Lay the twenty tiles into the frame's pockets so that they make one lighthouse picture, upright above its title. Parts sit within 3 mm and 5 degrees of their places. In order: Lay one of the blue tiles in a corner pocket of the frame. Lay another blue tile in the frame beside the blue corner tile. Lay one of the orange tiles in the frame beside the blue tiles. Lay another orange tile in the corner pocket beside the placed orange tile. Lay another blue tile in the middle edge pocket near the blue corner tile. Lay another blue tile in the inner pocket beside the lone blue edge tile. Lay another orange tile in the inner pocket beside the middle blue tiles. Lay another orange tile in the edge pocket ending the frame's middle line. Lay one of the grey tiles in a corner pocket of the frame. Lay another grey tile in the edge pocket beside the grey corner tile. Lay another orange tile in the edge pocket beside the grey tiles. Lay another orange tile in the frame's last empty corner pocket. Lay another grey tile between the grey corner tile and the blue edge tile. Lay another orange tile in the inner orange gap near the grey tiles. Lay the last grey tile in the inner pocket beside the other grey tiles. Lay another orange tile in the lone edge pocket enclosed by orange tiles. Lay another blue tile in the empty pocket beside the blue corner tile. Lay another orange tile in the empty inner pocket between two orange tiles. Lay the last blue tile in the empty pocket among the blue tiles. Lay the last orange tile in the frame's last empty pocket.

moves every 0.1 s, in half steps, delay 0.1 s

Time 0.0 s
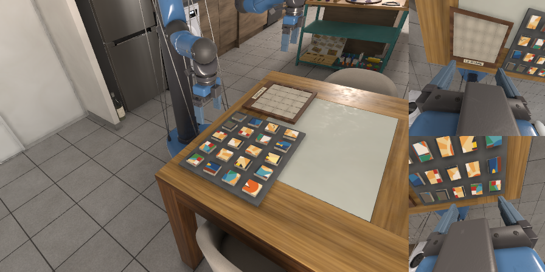C540 R496629433500600500441500419094e469578508 L587607520500600500441500419094e546572585

hold
B501498498
B502491494
B504482489
B505473484
B507465478
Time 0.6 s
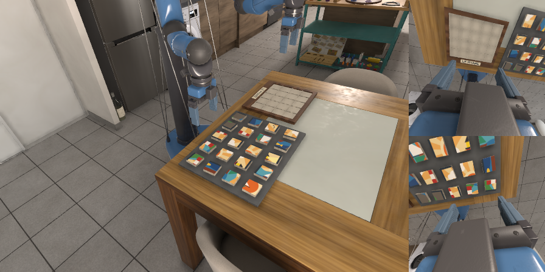C540 R491628428500600499439499421094e466578504 L584606514500600500439499421094e545572580

B509458474
B510452470
B510446467
B511442464
B512440462
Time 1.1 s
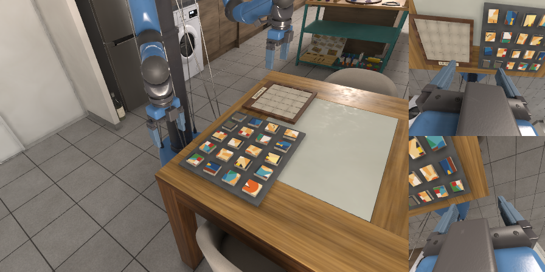C540 R460629403500600500430500428094e445578483 L562607477500600500430500428094e532572550

B512438460
B511437460
B511438461
B512440463
B511444465
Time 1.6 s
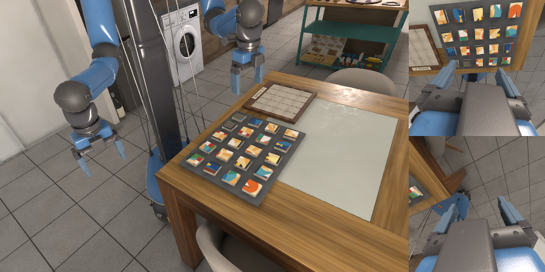C540 R414630376500600500420500440094e413578458 L526607433500600500420500440094e509572511

B510448467
B509455471
B508461475
B507468480
B505476485
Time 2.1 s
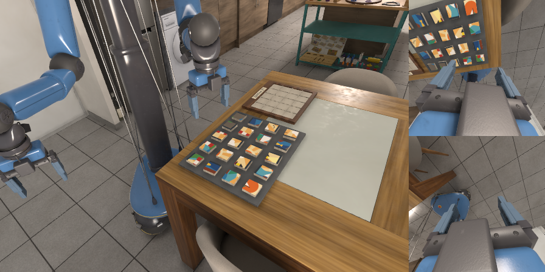C540 R378630360500600500414500449094e385578441 L496607405500600500414500449094e486572482

B503485490
hold
hold
hold
hold
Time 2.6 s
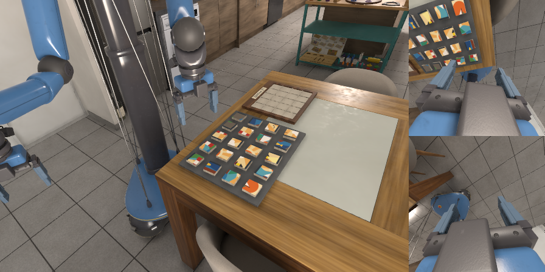C540 R371629358500600500413500451094e377578438 L490607400500600500413500451094e479572475

hold
hold
hold
hold
hold
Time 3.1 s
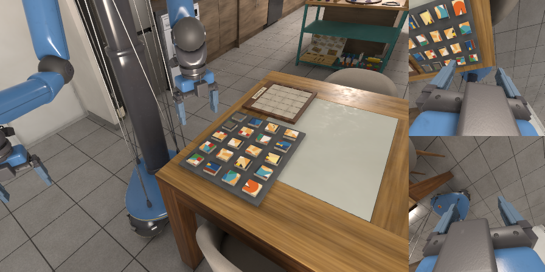C540 R371630358500600500413500451094e377578438 L489607400500600500413500451094e480572475

hold
L504506504500500500472
R500498500 L508514510500498500500
R498492500 L517522525500494500500
R498488500 L530530541500492500500
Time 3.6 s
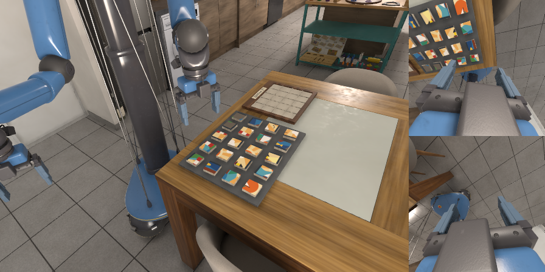C540 R371629358500600500413500451094e377578438 L491609402500600500413500450094e480572477

R500482500 L549536564500488500500
R502478502 L562538581500486500500
R502474502 L570538591500484500500
R500474502 L572534595500482500500
R500476500 L572526595500482500500
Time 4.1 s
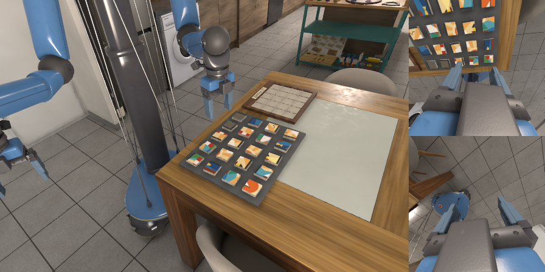C540 R371623358500600500413500451094e377578437 L507619422499600500421499439066e482579493

R500478500 L572518593500482498500
R500476500 L572508593500482498500
R498474500 L572502595502482498500
R500474500 L572500595502484498500
R500476500 L574500593502484500500
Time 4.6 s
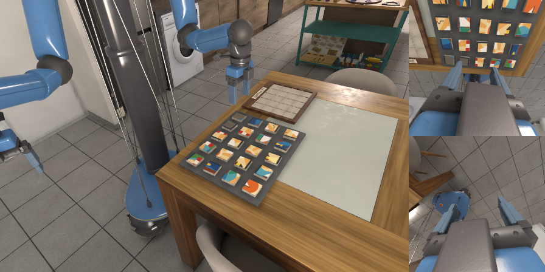C540 R371616358500600500413500451094e377578436 L527622448500600499432499427066e481583510

R500478500 L570500591502482500500
R500478500 L566500585502484498500
R500480500 L553498568502488498500
R500486500 L540498552500490498500
R500492500 L525498531
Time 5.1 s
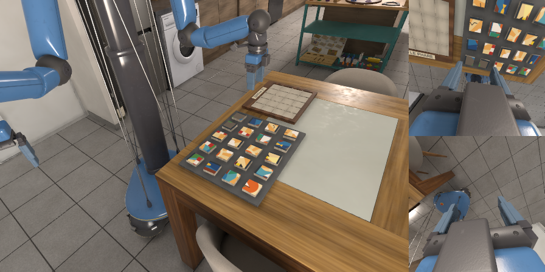C540 R371611358500600500413500451094e377577434 L544622471500600499443499418066e480583515

L513500515502498500500
L506500504502498500500
hold
hold
hold
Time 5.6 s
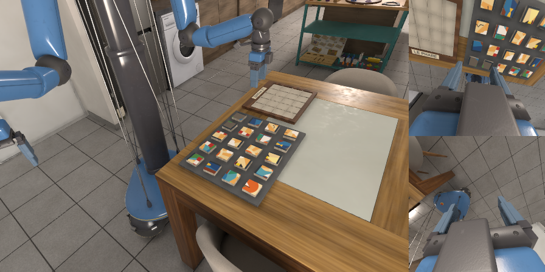C540 R371610358500600500413500451094e377577434 L546622474500600500445500416066e481583515

hold
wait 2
R500506500e500506500 L500504500e500506500
R500516500e500516500 L500516500e500516500
R500528500e500528500 L500528500e500528500
R500536500e500538500 L500538500e500536500
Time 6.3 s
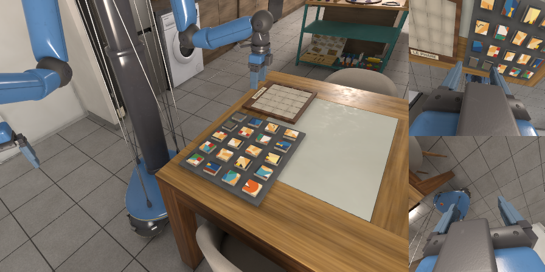C540 R371613358500600500413500451094e377579434 L546625474500600500445500416066e481585515

R500546500e500542502 L500546500e498540502
R500548500e500542504 L500548500e498540502
R500546500e500540502 L500544500e498540502
R500538500e500540500 L500538500e500540500
R500536500e500540500 L500536500e500540500
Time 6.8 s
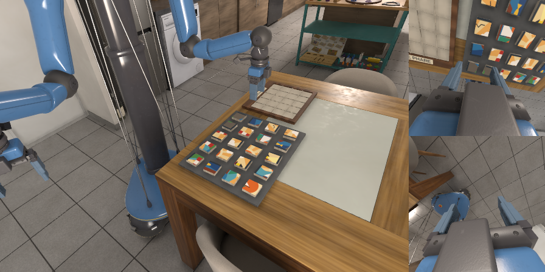C540 R371626358500600500413500451094e377589434 L546638474500600500445500416066e480595515

R500538500e500540500 L500538500e500540500
R500540500e500540502 L500540500e500540500
R500540500e500540502 L500540500e500540500
R500538500e500540500 L500536500e500540500
R500538502e500540500 L500536500e500540500
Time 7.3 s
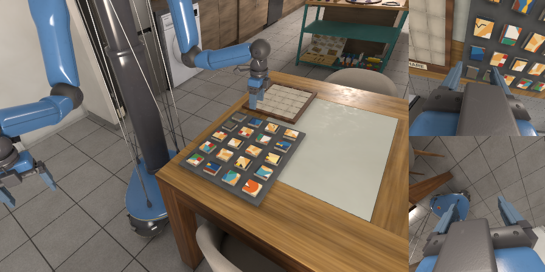C540 R371637358500600500413500451094e377601434 L546649474500600500445500416066e480607515

R498540500e500540502 L500540500e500540500
R498538500e500540500 L500540500e500540500
R500536500e500540500 L500538502e500540500
R500538500e500540500 L500538500e500540500
R500540500e500540500 L500540500e500540500
